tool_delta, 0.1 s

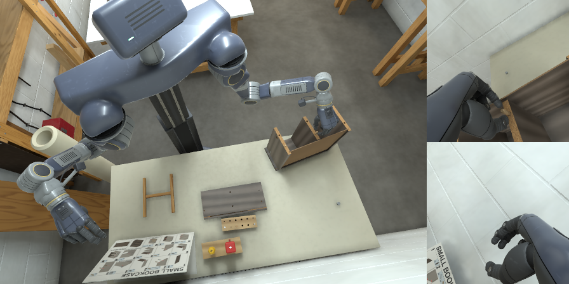R -408 697 15, 27 86 -44, 67 -50 -55, 30, tips 15 24 124, 23 69 125, 6 69 126, -10 40 66, -21 39 59. L 407 951 454, 0 100 -1, -40 1 92, 6, tips 15 -32 124, 15 -62 125, 6 -44 74, -10 -41 65, -22 -39 59. Base. Camera 2031, -7 91 40, 100 8 0

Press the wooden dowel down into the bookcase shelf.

R500500500500500500501t500500500m500500500r500500500l500500499 L499498492500500500501t500500500i500501500m500500500r500501500l500500500 B500500500
